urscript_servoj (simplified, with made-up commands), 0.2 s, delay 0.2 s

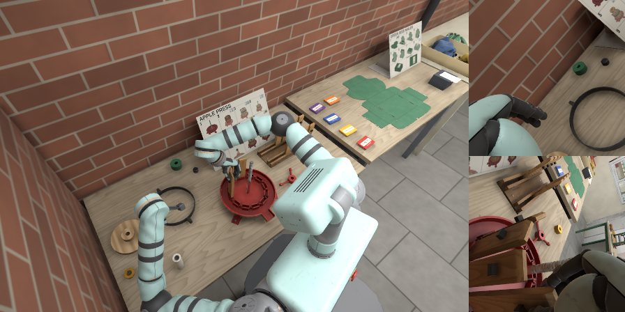R joints 109 39 -101 80 -114 139 -71, 465 -138 209, -28 16 -94, -37 -93 -5, 6, tips 12 29 105, 17 49 104, 3 47 105. L joints 56 34 -9 112 97 -136 75, 528 169 270, -3 -4 -100, -94 34 1, 81, tips 13 10 103, 18 -89 104, 3 -90 105. Torso joints 221. Base. Camera 63 346 1092, 41 -50 -76, -75 -66 3
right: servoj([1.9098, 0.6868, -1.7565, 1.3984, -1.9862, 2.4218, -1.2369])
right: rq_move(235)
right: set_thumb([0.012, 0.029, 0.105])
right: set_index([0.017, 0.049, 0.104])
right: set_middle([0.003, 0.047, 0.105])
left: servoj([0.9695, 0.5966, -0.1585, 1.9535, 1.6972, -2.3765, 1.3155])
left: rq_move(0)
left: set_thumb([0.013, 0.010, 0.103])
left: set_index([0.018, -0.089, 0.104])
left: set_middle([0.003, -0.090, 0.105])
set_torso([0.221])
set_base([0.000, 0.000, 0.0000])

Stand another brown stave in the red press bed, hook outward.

right: servoj([1.9020, 0.6755, -1.7618, 1.3906, -1.9897, 2.4177, -1.2315])
right: rq_move(255)
right: set_thumb([0.012, 0.041, 0.101])
right: set_index([0.017, 0.044, 0.103])
right: set_middle([0.004, 0.042, 0.103])
set_base([0.000, 0.000, 0.0001])
